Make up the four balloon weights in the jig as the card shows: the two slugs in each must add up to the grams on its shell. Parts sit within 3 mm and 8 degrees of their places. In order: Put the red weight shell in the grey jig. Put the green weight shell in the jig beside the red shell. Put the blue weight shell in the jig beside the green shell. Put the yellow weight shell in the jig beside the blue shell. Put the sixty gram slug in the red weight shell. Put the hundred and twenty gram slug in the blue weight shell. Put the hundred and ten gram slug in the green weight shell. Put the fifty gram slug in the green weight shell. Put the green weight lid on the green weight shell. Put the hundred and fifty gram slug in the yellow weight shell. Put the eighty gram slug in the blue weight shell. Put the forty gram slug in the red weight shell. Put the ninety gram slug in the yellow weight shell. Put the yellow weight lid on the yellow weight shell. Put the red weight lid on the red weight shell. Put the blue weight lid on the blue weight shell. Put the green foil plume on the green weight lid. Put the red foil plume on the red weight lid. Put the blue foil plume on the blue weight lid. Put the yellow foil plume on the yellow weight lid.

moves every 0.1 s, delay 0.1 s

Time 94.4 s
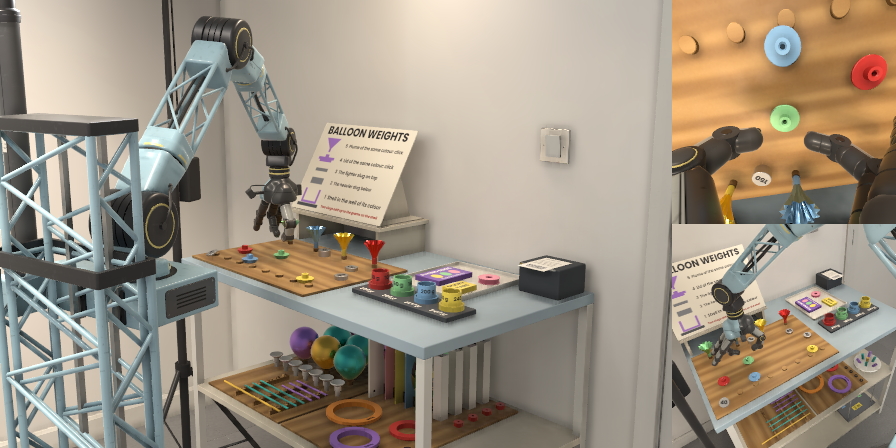C511 R460628831500600500459500591045t500464658i530624657m500533660r470625657e434492740

hold
hold
hold
R500503500t500502500m500497500
R500507500t500505500m500493500
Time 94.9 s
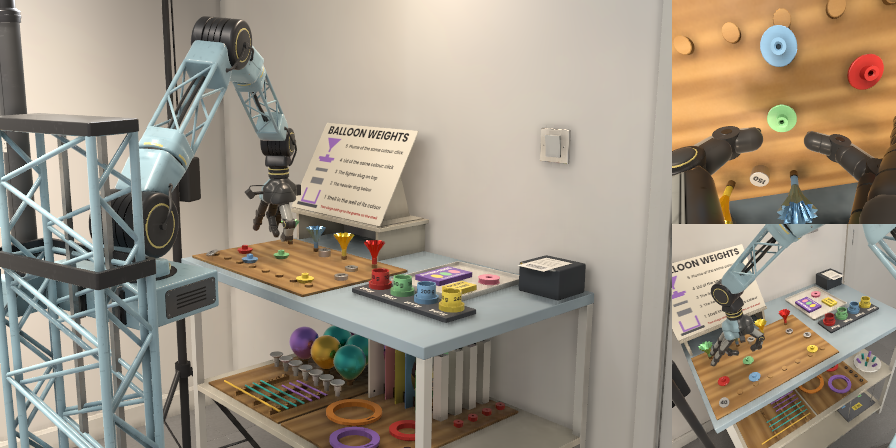C511 R460628831500600501459500591045t500464658i530624657m500533660r470625657e434492740

R501512500t500509500m500495500
R501514500t500506500m500495500
R501514499t500504500m500495500
R500513499t500503500
